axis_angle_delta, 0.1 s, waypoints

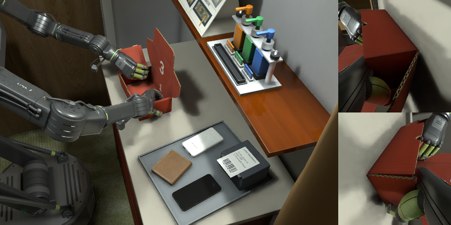R 587 -153 822, 64 8 -76, -13 99 0, 14, tips 16 31 124, 21 60 125, 4 59 125, -12 57 121, -27 56 109. L 577 46 832, 81 7 -58, -9 100 0, 0, tips 16 -36 125, 21 -49 125, 4 -50 124, -13 -49 121, -27 -49 109. Base. Camera 351 -1050 1781, 21 66 -72, 96 -29 1

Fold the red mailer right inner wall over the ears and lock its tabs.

right position: 0.5 -0.2 -0.6; rotation: -0.75 -0.44 -0.49 0.3; gripper: 0.0; thumb: 0.3 3.3 -1.4; index: -0.1 -1.9 -0.7; middle: 0.0 -0.7 -0.3; ring: 0.0 -0.4 -0.2; little: 0.0 -0.1 -0.1
left position: -0.1 0.2 -0.8; rotation: -0.08 0.98 -0.18 0.5; gripper: 0.0; thumb: 0.5 -1.6 -0.6; index: -0.1 0.5 -0.2; middle: -0.1 0.2 -0.1; ring: 0.1 0.3 -0.1; little: 0.0 0.1 0.0
base: 0.0 0.0 0.0
